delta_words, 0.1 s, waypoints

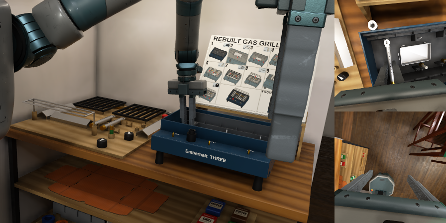R 133 107 351, 0 100 0, -30 0 -96, 128. L 103 372 1128, 11 99 -6, 90 -13 -41, 17. Base. Camera 468, 2 27 96, 100 -8 0

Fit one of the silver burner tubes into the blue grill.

R near 1 tipaway 0 L down 10 away 1 tipaway 0 close 17 B500500499
